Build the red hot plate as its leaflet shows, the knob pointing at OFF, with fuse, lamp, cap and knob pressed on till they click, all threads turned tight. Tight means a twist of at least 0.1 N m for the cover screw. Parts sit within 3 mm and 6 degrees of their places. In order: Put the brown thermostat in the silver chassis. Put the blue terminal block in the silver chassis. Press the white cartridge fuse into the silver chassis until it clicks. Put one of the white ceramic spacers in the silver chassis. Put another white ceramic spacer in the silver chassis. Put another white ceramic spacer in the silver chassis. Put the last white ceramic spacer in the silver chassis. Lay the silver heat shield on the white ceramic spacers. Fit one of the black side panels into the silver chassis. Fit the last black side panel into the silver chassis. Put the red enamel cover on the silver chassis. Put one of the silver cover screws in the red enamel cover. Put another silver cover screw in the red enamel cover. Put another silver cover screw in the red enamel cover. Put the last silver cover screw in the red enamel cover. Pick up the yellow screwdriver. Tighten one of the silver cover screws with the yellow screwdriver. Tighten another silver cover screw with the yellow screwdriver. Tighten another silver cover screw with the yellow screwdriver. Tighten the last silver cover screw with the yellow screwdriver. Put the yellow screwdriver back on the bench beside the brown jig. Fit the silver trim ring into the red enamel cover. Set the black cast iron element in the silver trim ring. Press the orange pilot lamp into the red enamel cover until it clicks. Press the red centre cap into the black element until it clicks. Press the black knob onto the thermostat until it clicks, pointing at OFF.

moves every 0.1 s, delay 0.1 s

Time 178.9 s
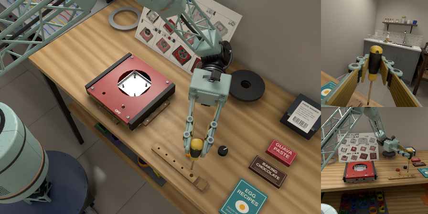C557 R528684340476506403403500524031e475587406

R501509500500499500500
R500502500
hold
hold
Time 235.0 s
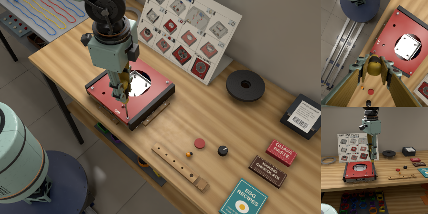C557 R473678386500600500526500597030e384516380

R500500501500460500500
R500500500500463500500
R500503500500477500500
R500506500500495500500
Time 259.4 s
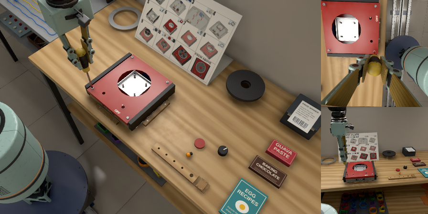C557 R437679419500600500424499435030e360512385

R500502500500539500500
R501502500500540500500
R501502500500540500500
R501502500500540500500
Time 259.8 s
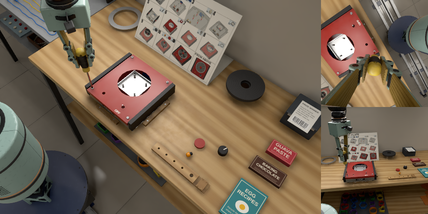C557 R437679419500600500400500493030e360512385

R501502500500541500500
R501502500499541500500
R500502499500540500500
R500502499500540500500
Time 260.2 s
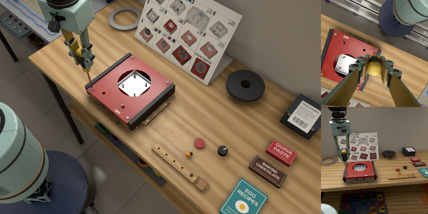C557 R437679419500600500414500551030e360512385

R500502499500540500500
R501502499499540500500
R501502499499540500500
R500502499500540500500
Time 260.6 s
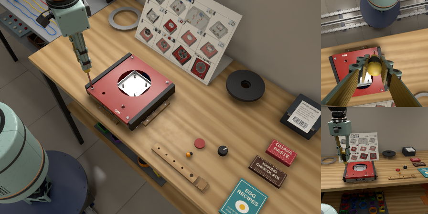C557 R437679419500600500452500588030e360512385

R500502499500540500500
R500502499499541500500
R500502499499541501500
R500502499500540500500
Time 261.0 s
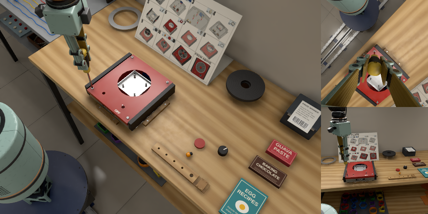C557 R437679419500600500519500598030e360512385

R499502498500540500500
R500502499499540500500
R500502499499540501500
R499502499500540500500
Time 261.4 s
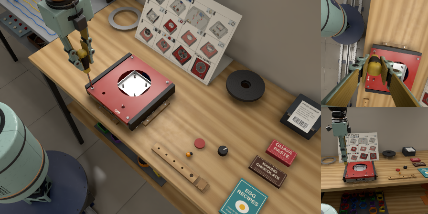C557 R437679419500600500571500570030e360512385

R499502499500540500500
R499502499500541500500
R499502500500541501500
R499502500500540500500
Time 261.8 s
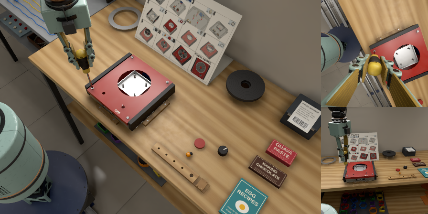C557 R437679418500600500599500517030e359512385

R499502500500540500500
R499502500500540500500
R499502500500540501500
R499502500500540500500
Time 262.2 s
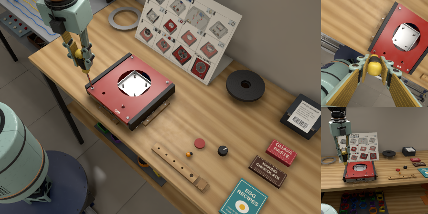C557 R437679418500600500591500458030e359512385

R499502500500540500500
R499502500500533500500
R500502500500517501500
hold
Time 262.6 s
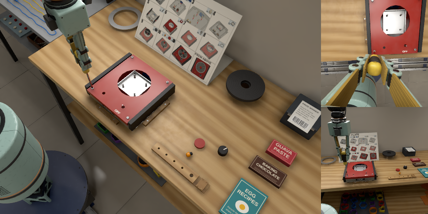C557 R436679419500600500558500419030e359512385

hold
hold
R500498500
R500496500500498500500
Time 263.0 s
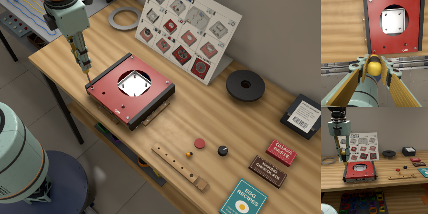C557 R436679419500600500557500418030e359512385

R500496500500484500500
R500498499500468500500
R501499499500461500500
R501500500500461500500
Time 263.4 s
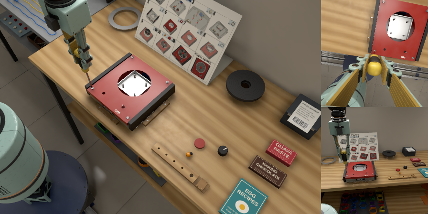C557 R436678418500600500576500435030e358512384

R501500500500461500500
R500500500500461500500
R500500500500461500500
R501500500500461500500
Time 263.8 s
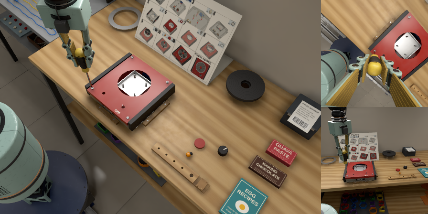C557 R437678418500600500600500490030e358512384

R501500500500460500500
R501500500500461500500
R501500500500461500500
R501499500500461500500
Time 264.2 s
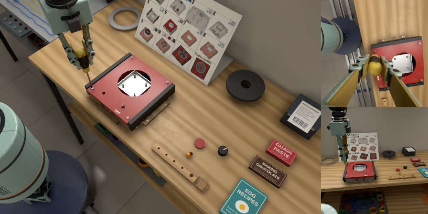C557 R437678418500600500584500555030e359512384

R500499500500461500500
R500500500500461500500
R500500501500460500500
R500500501500460500500
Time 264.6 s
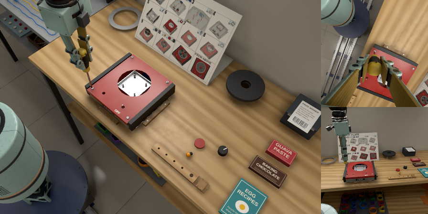C557 R437678418500600500537500593030e359512384

R500500500500461500500
R500500500500461500500
R500499501500461500500
R500499501500461499500
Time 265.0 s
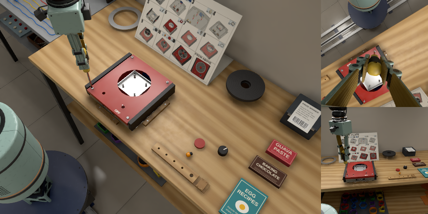C557 R437678419499600500477500597030e359512385

R500500501500461500500
R499500500500461500500
R500500500500460500500
R499500500500460500500
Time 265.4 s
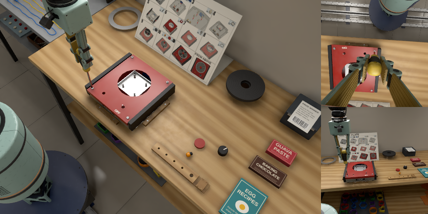C557 R437678419500600500426500567030e359512385

R500500501500461500500
R500500501500461500500
R499499500500461500500
R499500500500461500500
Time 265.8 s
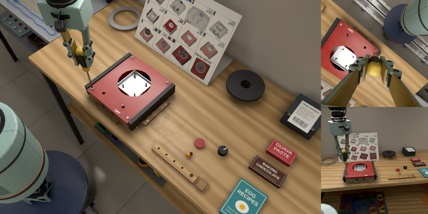C557 R437678419500600500401500512030e359512385

R499500500500461500500
R500500500500461500500
R499499500500461500500
R499500500500464500500
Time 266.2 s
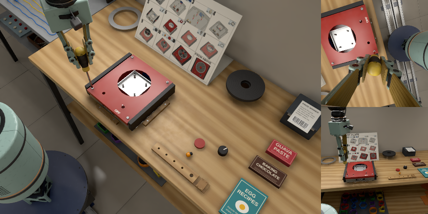C557 R437678419500600500411500454030e359512385

R500504500500479500500
R501506500500498500500
R501504500500518500500
R500502500500533500500
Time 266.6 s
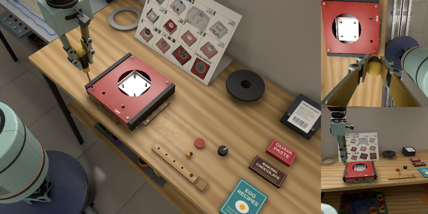C557 R437679419500600500423499437030e360512385

R500502500500539500500
R500502500500540500500
R501502500500540500500
R501502500500540500500
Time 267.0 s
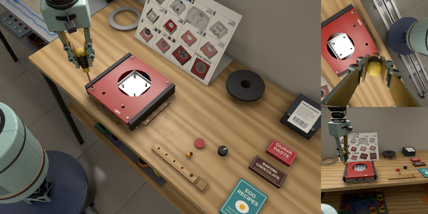C557 R437679419500600500401500490030e360512385

R501502500500540500500
R500502499500540500500
R500502499500541500500
R501502499500540500500
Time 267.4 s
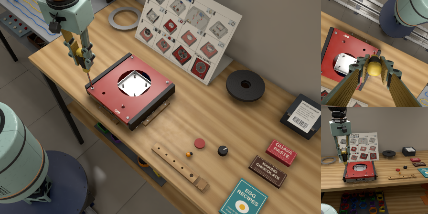C557 R437679419500600500412500548030e360512385

R501502499499540500500
R501502499499540500500
R500502499499540500500
R500502499499541500500
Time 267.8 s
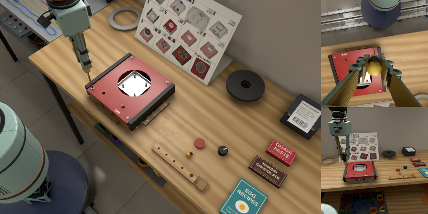C557 R437679419500600500455499590030e360512385

R500502499499541500500
R500502499499540500500
R500502498500540500500
R500502498500540500500
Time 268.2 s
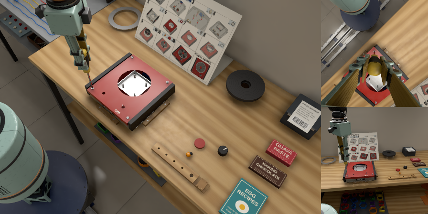C557 R437679419500600500508500600030e360512385

R500502499499540500500
R499502499499540500500
R499502499499540500500
R499502499500540500500
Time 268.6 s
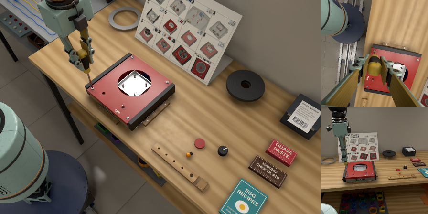C557 R437679419500600500563500577030e360512385

R500502499500540501500
R499502499500540501500
R499502499500541500500
R499502500499540500500
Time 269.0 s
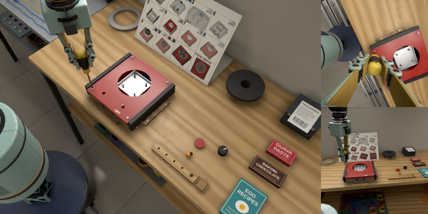C557 R437679418500600501598500520030e360512385

R499502500500540500500
R499502500500540501500
R499502500500540500500
R499502500500540500500
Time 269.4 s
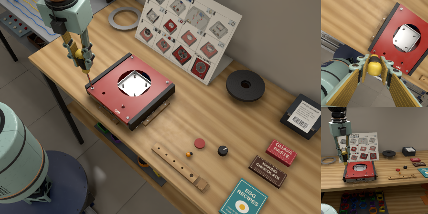C557 R437679418500600500592500461030e360512385

R499502500500541500500
R499502500500536500500
R500502500500520500500
R500502500500506500500
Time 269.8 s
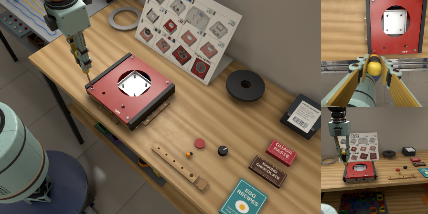C557 R436679419500600500559500419030e359512385

hold
hold
R499498499
R500496499500498500500
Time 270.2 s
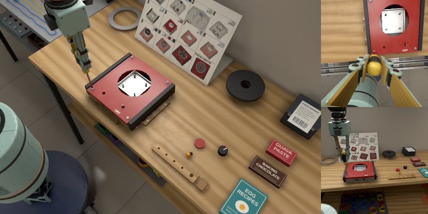C557 R436679419500600500557500418030e360512385

R500496499500484500500
R501498500500468500500
R500499500500461500500
R500500500500461500500
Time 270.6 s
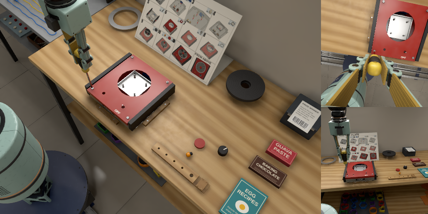C557 R436678418500600500581500441030e358512384

R501500500500461500500
R501500500500461500500
R501500500500461500500
R501500500500461500500
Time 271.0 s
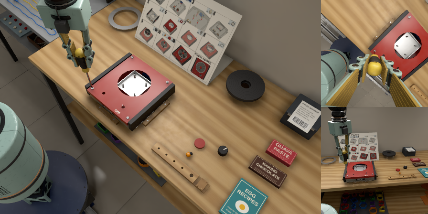C557 R437678418500600500600500498030e358512384

R501500500500461500500
R500500500500461500500
R500500500500460500500
R501499500500461500500
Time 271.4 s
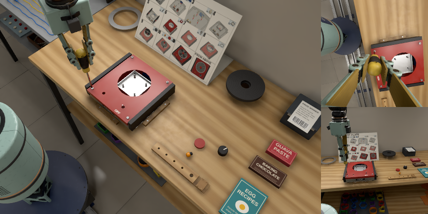C557 R437678418500600500587500549030e359512384

R501499500500461500500
R500500500500461500500
R500500501500461500500
R500500501500461500500
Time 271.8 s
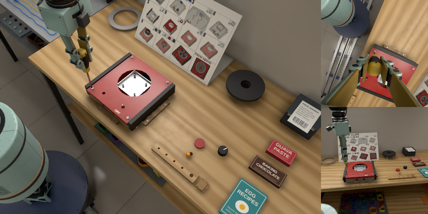C557 R437678418500600500544500590030e359512385

R500500500500460500500
R500500500500461500500
R500499501500461500500
R500499501500461499500
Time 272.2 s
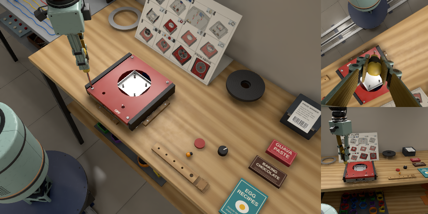C557 R437678419499600500477500597030e359512385

R500500501500461500500
R500500500500461500500
R500500501500461500500
R499500500500461500500
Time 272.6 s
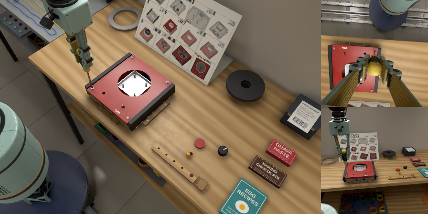C557 R437678419500600500426500567030e359512385

R499500500500460500500
R499500500500460500500
R500499501500461500500
R500500501500461500500
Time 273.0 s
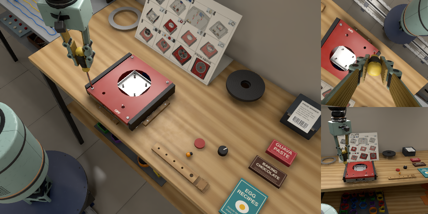C557 R437678419500600500402500519030e359512385

R499500500500461500500
R499500499500461500500
R499499499500461500500
R500500500500465500500
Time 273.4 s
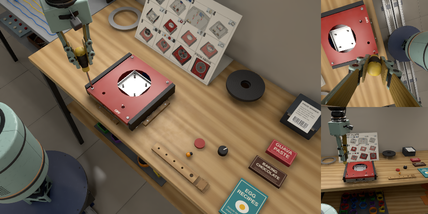C557 R437678419500600500412500453030e359512385

R500504500500479500500
R500506500500497500500
R500504500500518500500
R500503500500534500500
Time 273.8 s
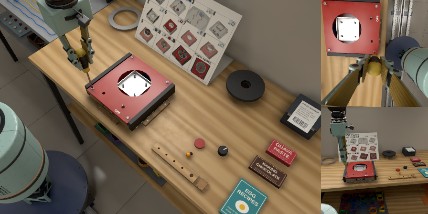C557 R437679419500600500425500433030e360512385

R501502500500539500500
R501502500500540500500
R501502500500540500500
R500502500500540500500
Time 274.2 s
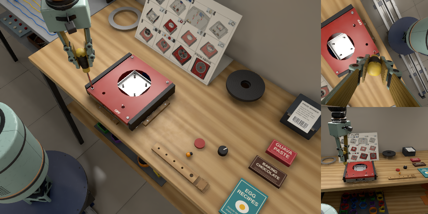C557 R437679419500600500402500483030e360512385

R500502500500540500500
R500502500500540500500
R501502500500540500500
R501502499500540500500
